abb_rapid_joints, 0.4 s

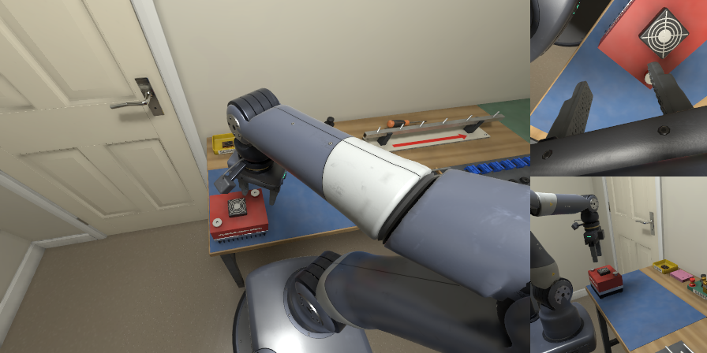R joints -28 -9 109 0 80 60, 275 111 206, 1 0 -100, 53 85 0, 60. Torso joints 408. Base. Camera 13 141 624, 60 -10 -80, -17 -99 0
MoveAbsJ [-27.7,-8.8,108.7,-0.4,79.7,59.9], vmax, fine, tool0;
g_MoveTo 60.4;
Set_torso [408.2];
Set_base [0.0,0.0,0.0];

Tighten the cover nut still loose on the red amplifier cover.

MoveAbsJ [-36.9,-20.0,108.2,-0.7,91.7,42.9], vmax, fine, tool0;
Set_base [0.1,0.0,0.0];
